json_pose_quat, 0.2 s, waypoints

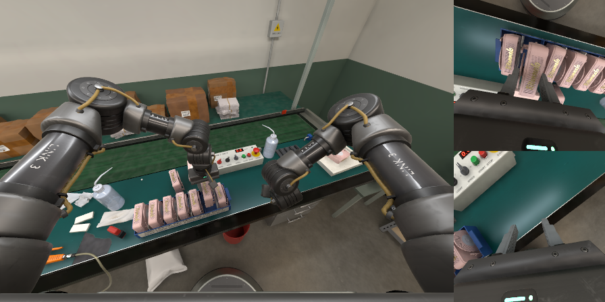R 471 -199 137, 54 -9 -84, -16 -99 0, 50. L 478 89 162, 0 0 -100, -30 95 0, 41. Base. Head 0 46. Camera 131 0 742, 70 0 -72, 0 -100 0
{"right": {"position": [0.471, -0.199, 0.137], "rotation": [0.022, 0.956, -0.076, 0.282], "gripper": 0.050}, "left": {"position": [0.478, 0.089, 0.162], "rotation": [0.002, 0.153, -0.988, 0.001], "gripper": 0.041}, "base": [0.000, 0.000, 0.000], "head": [-0.001, 0.800]}

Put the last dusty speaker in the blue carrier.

{"left": {"position": [0.478, 0.088, 0.125], "gripper": 0.035}}
